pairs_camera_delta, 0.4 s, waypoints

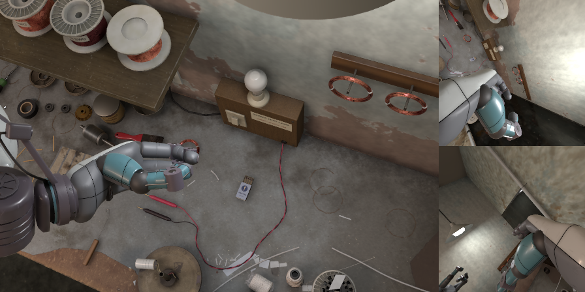R 33 463 492, -8 -85 53, 93 -25 -27, 119, tips 21 -14 152, 30 130 154, 6 130 155. L -31 27 674, 99 0 -11, -11 25 -96, 22, tips 24 -26 134, 25 -84 135, 8 -54 93. Camera 1417, -14 -36 -92

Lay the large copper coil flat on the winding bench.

R: position x=+0 y=+1 z=+0 rotation rx=+0.0 ry=-0.1 rz=+0.0 | L: position x=+28 y=+18 z=+19 rotation rx=-18.4 ry=+2.2 rz=+0.6 grip=-6 thumb thumb_x=+0 thumb_y=-3 thumb_z=+0 index index_x=+0 index_y=+2 index_z=+0 middle middle_x=+0 middle_y=-1 middle_z=+0
